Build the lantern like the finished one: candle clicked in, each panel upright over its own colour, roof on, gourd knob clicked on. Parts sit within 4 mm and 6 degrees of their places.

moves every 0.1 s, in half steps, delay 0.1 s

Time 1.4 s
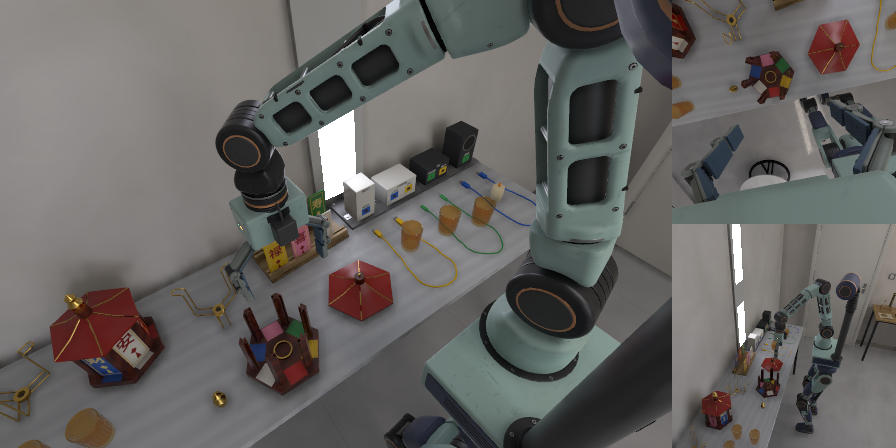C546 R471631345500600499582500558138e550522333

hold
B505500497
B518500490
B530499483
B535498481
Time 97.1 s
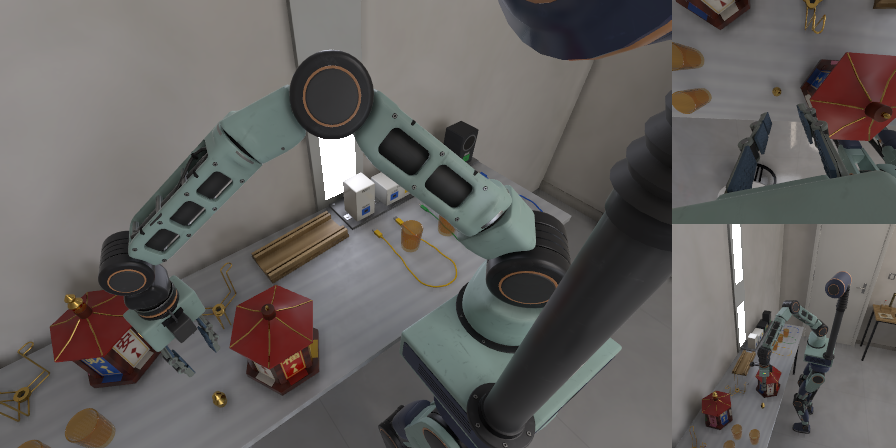C546 R424669325502600499563499578048e495553348

R488604492e461558494
R496590496e469550496
R498568499e479536497
R500542500e487522498
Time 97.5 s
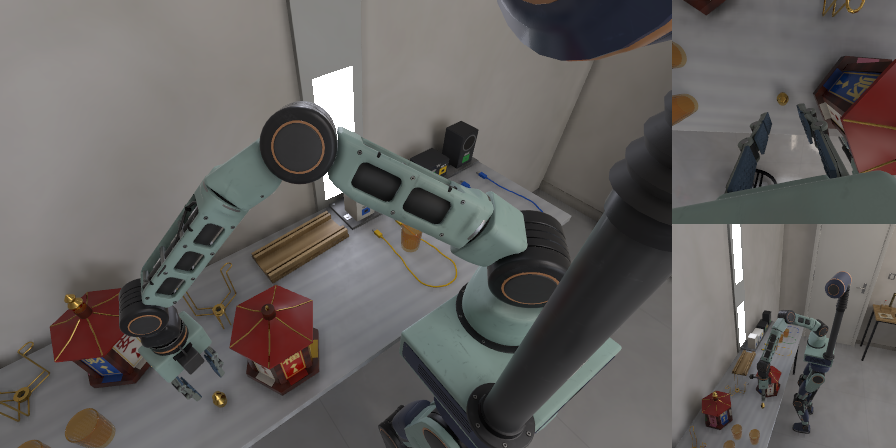C546 R421691323501600500563500578048e486566347

R500522500e495512502
R500508500
hold
hold
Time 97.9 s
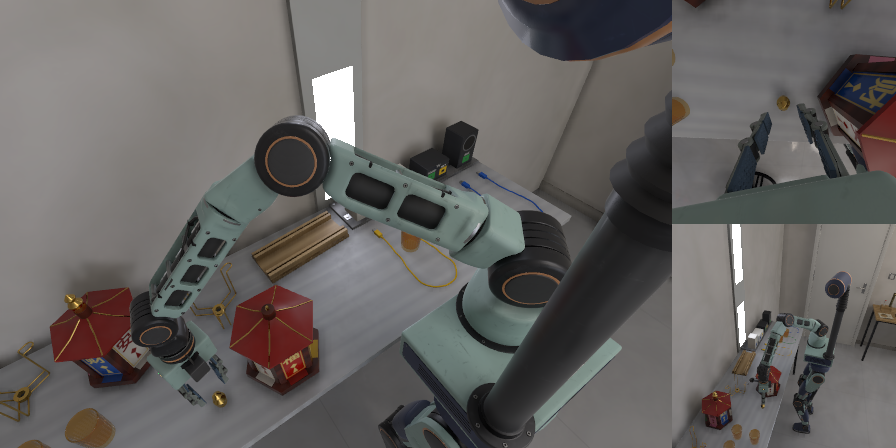C546 R421697322501600499563500578048e484570347

hold
hold
R497516501
R496532503
R497546501
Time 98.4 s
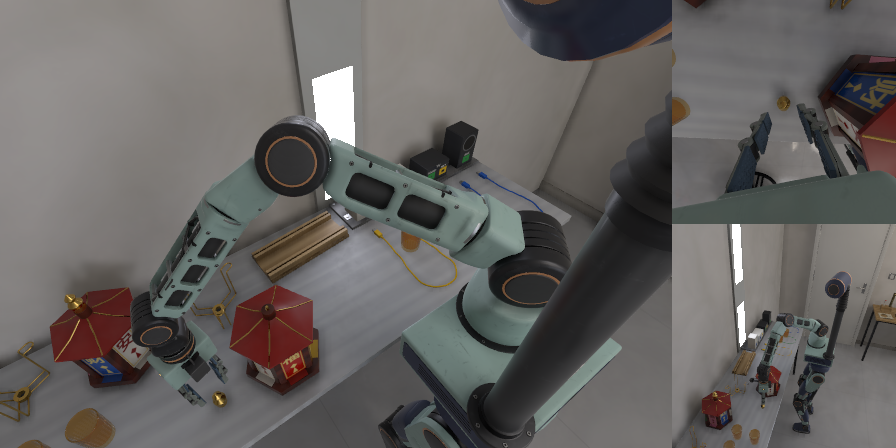C546 R421698323500600499563500578048e484570347

R498550499
R498540499
R500528500
hold
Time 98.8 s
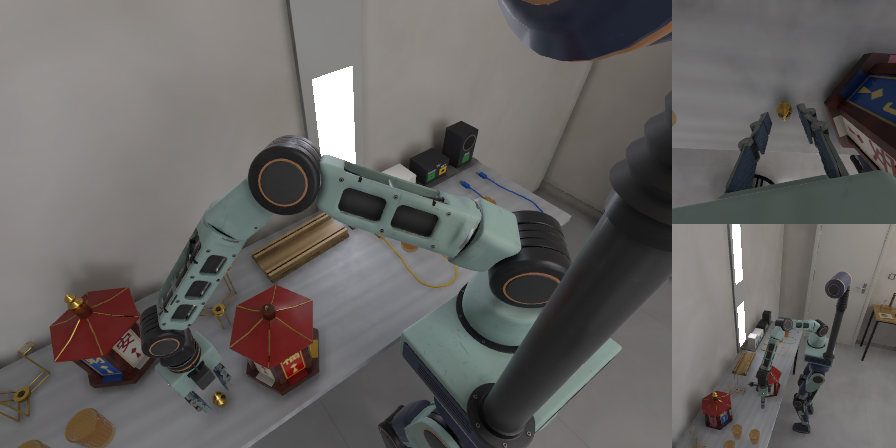C546 R421708323501600499563500578048e481577346

R500502500
hold
R500500500500500500460
R500500500500500500460
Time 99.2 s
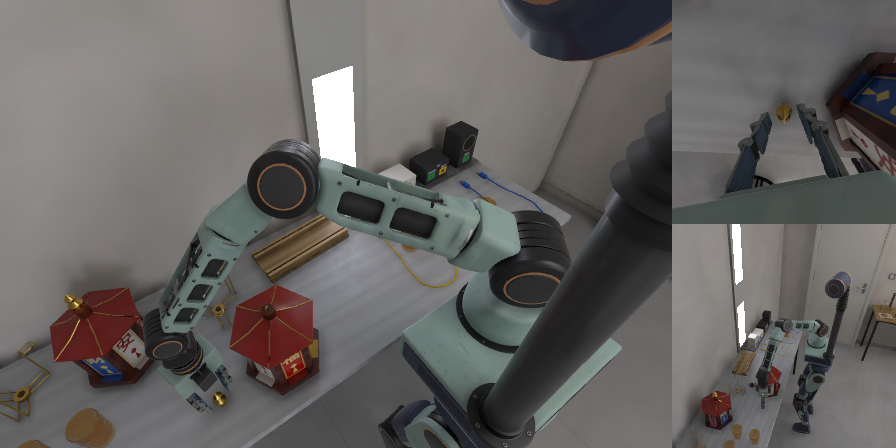C546 R421710323500600499563500578048e480578346

R500500500500500500460
R500500500500500500461
hold
hold
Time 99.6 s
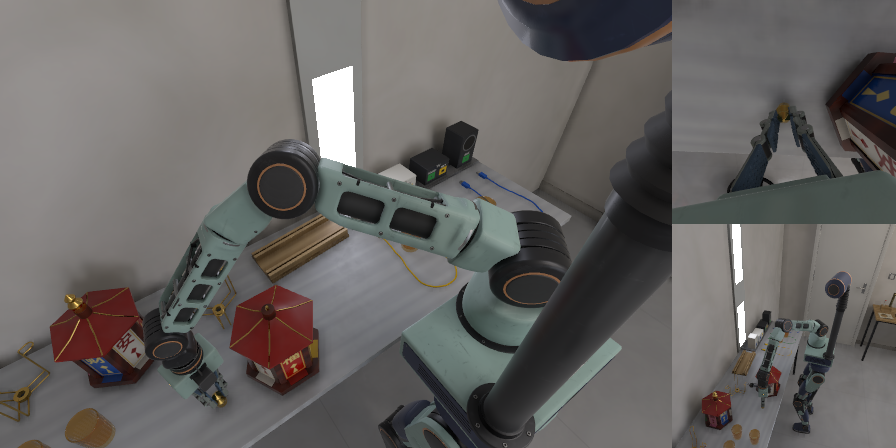C546 R421710323500600499563500578019e480578346

hold
hold
hold
hold
R500484500
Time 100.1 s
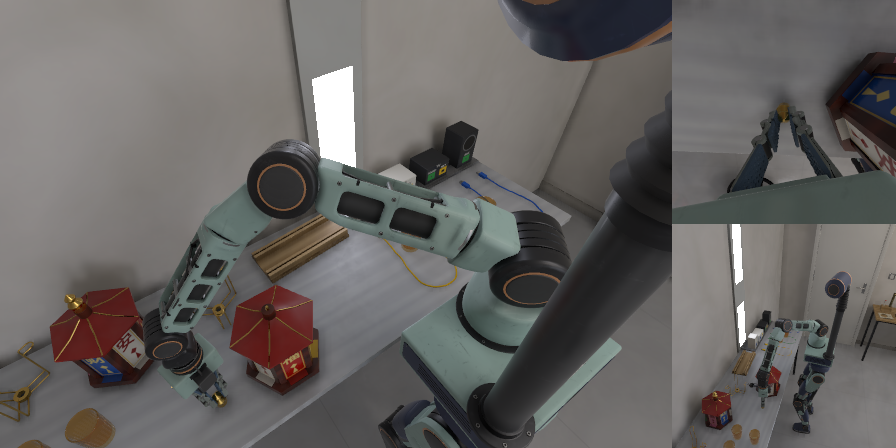C546 R421710323500600499563500578017e480578346

R500466500
R502442501
R502422501
R503404504
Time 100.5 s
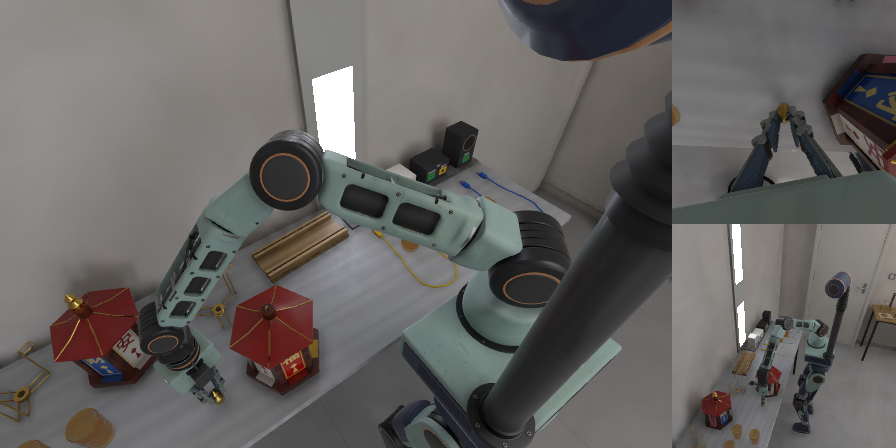C546 R421703323500600499563500578017e482573346

R504398504e536440513
R506396505e539442512
R510400507e540446509
R513398509e543444508
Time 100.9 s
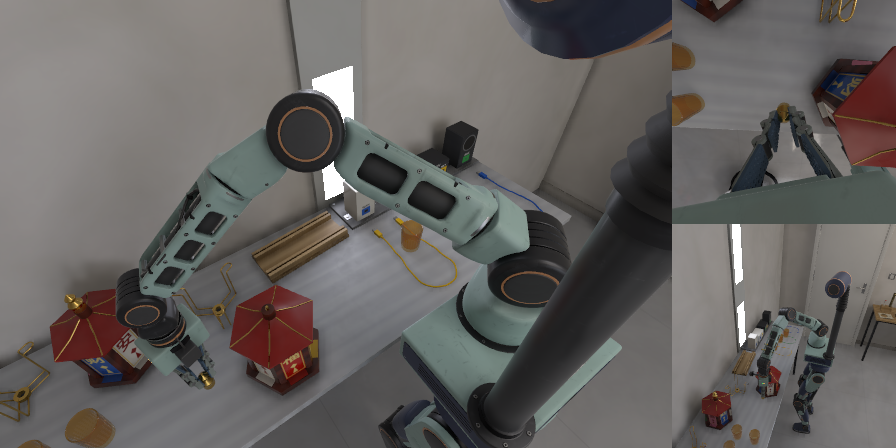C546 R422681324500600499563501578017e490560348

R518400513e546446507
R522402518e549448509
R531408524
R543416535
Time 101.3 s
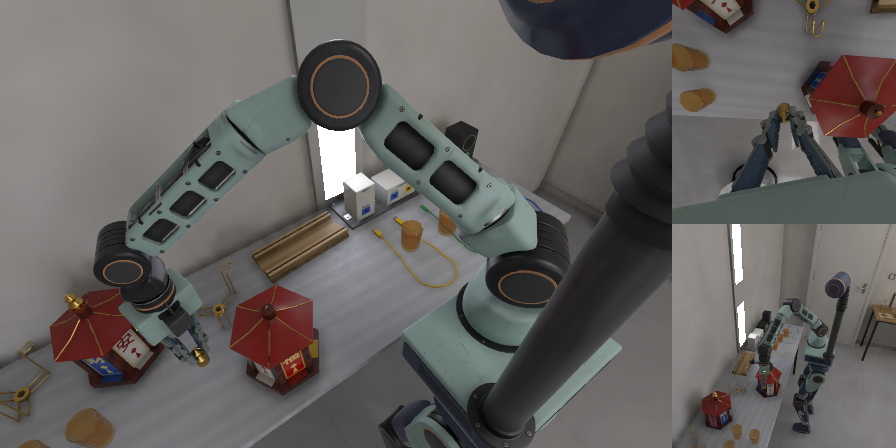C546 R425659326500600499563501578017e500548350

R556432545
R569458554
R576484562
R576502562
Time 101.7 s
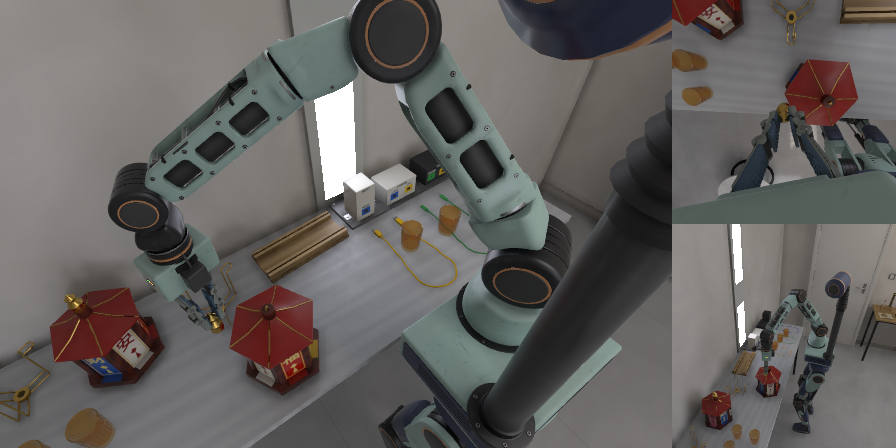C546 R437644336500600499563501578017e516536352

R574508559
R558514544
R539516530
R519516516
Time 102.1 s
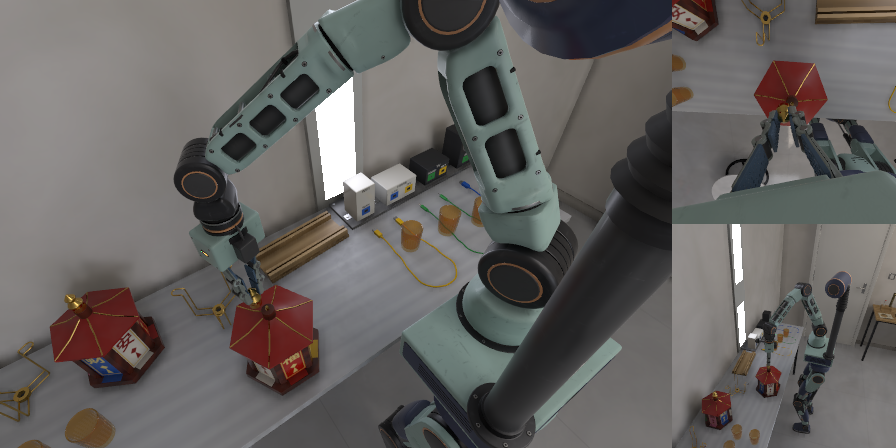C546 R452645348499600499563501578017e528529353

R506514505
R500508500
hold
hold
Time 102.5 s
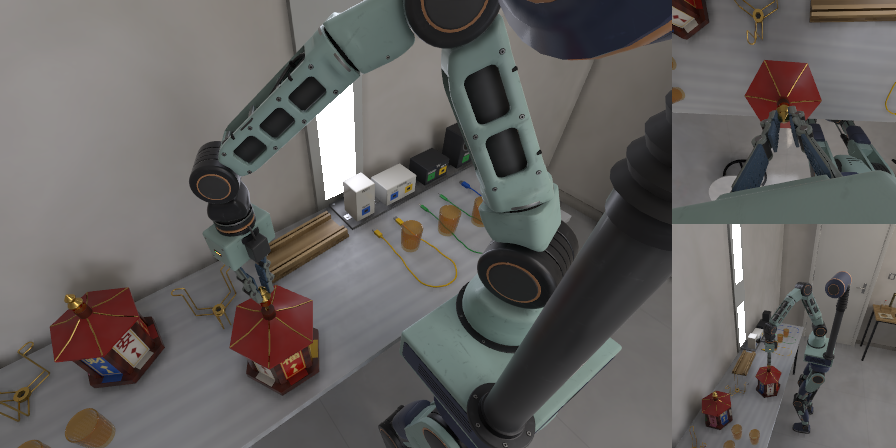C546 R455648350500600499563501578017e528529354

hold
hold
R501510498
R502522496
R500530496
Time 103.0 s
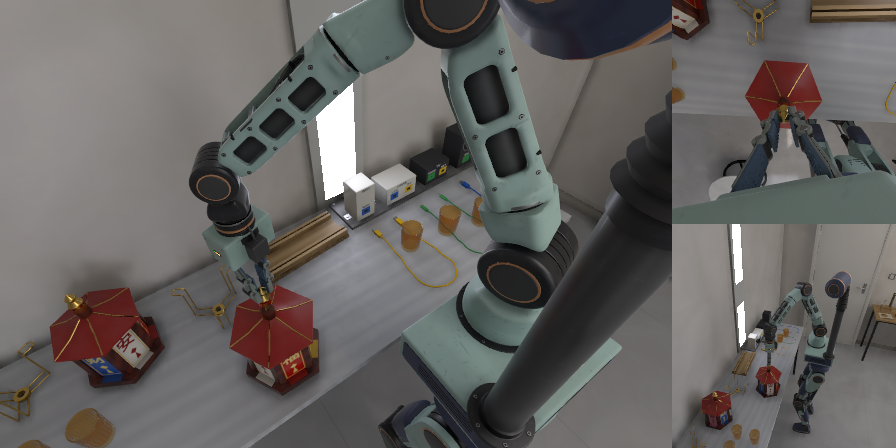C546 R455649350500600499563501578017e528529354

R501530498
R501520498
hold
hold
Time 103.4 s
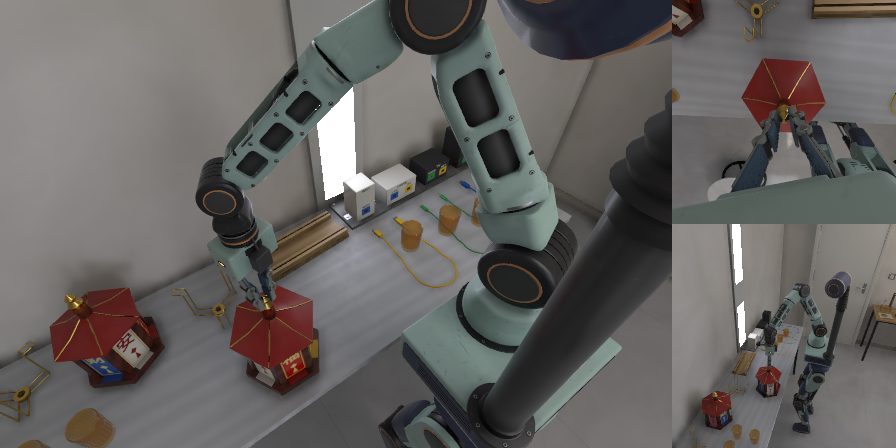C546 R455654349500600499563501578017e525531355

R500512500e494508513
R500522500e488512514
R500532500
R501540498
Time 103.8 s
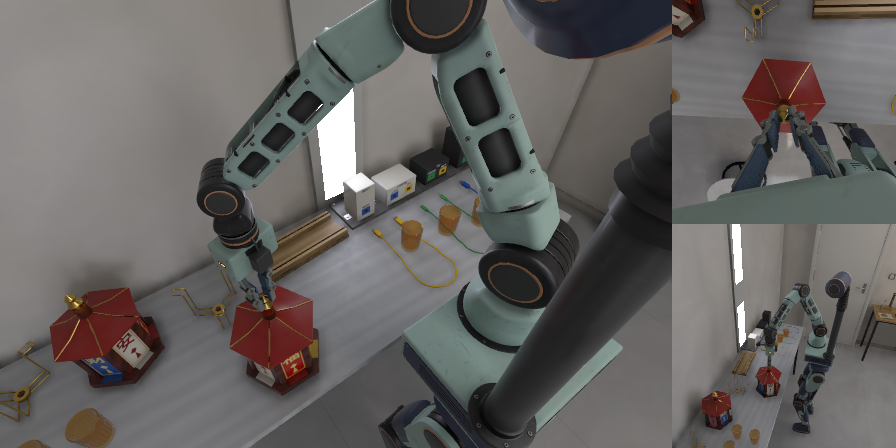C546 R455655349500600499563501578017e525532356

R501538498
hold
hold
R501524498
